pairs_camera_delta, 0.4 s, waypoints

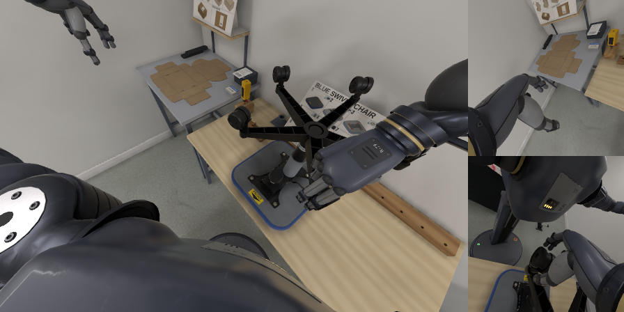R 177 74 309, -3 53 85, -92 32 -24, 67, tips 15 5 124, 23 87 126, 6 86 126, -10 41 59, -21 39 53. L -358 -287 423, 0 55 83, 7 83 -55, 78, tips 15 0 124, 24 -93 126, 6 -93 125, -10 -40 66, -21 -39 59. Base. Head 21 57. Camera 728, 0 -55 -84

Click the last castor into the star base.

R: position x=+0 y=-1 z=-2 rotation rx=-0.4 ry=+0.4 rz=-0.3 grip=+1 thumb thumb_x=+0 thumb_y=+1 thumb_z=+0 index index_x=+1 index_y=+1 index_z=+0 middle middle_x=+0 middle_y=+2 middle_z=+0 ring ring_x=+0 ring_y=-1 ring_z=+6 little little_x=+1 little_y=+0 little_z=+4 | L: position x=+1 y=+0 z=+0 rotation rx=+0.0 ry=-0.1 rz=+0.1 grip=+1 thumb thumb_x=+0 thumb_y=+1 thumb_z=+0 index index_x=+0 index_y=+0 index_z=+0 middle middle_x=+0 middle_y=+0 middle_z=+0 ring ring_x=+0 ring_y=+0 ring_z=+0 little little_x=+0 little_y=+0 little_z=+0 | base forward=+0 left=+0 turn_left=+0.0 | head pan=-0.2 tilt=-0.1
